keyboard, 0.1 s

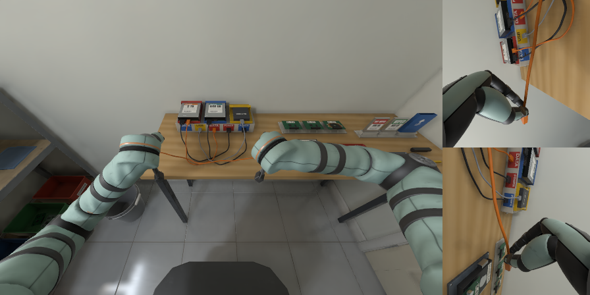R 188 371 335, 68 68 26, -36 0 93, 0, tips 13 31 104, 14 45 105, 6 38 53. L -247 371 335, -68 68 27, -37 0 -93, 0, tips 13 -31 104, 14 -45 105, 6 -37 54. Base. Head 0 40. Camera 1349, 0 74 67, 100 0 0

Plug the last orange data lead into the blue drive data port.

R> d4 r1 w2 q3 L> d10 r1 w2 e3 thumb 0 2 1 index -1 -3 1
